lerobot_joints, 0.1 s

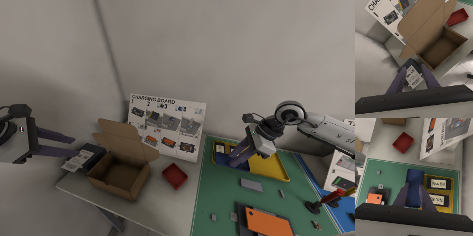R joints -10 78 13 122 -88 82 -25, 372 -340 959, 17 30 -94, 82 -58 -3, 36. L joints 55 51 -33 105 -107 89 -34, 551 249 1048, 43 -32 -85, -88 -36 -31, 52. Torso joints 395. Base. Head -18 35. Camera 154 -27 1382, 78 -25 -57, -31 -95 0
{"right_j1.pos": -9.7, "right_j2.pos": 77.9, "right_j3.pos": 13.4, "right_j4.pos": 122.4, "right_j5.pos": -88.2, "right_j6.pos": 81.7, "right_j7.pos": -25.1, "right_grip.pos": 28, "left_j1.pos": 54.7, "left_j2.pos": 51.4, "left_j3.pos": -32.9, "left_j4.pos": 104.8, "left_j5.pos": -106.6, "left_j6.pos": 89.0, "left_j7.pos": -34.5, "left_grip.pos": 40, "t1.pos": 395.2, "forward.pos": 0.0, "left.pos": 0.0, "turn_left.pos": 0.0, "pan.pos": -17.9, "tilt.pos": 34.9}

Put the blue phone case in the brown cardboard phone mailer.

{"right_j1.pos": 6.9, "right_j2.pos": 79.2, "right_j3.pos": -4.3, "right_j4.pos": 124.7, "right_j5.pos": -88.1, "right_j6.pos": 79.3, "right_j7.pos": -19.3, "right_grip.pos": 31, "left_j1.pos": 54.8, "left_j2.pos": 51.4, "left_j3.pos": -32.9, "left_j4.pos": 104.7, "left_j5.pos": -106.5, "left_j6.pos": 89.0, "left_j7.pos": -34.5, "left_grip.pos": 40, "t1.pos": 395.0, "forward.pos": 0.0, "left.pos": 0.0, "turn_left.pos": 0.0, "pan.pos": -17.8, "tilt.pos": 35.0}
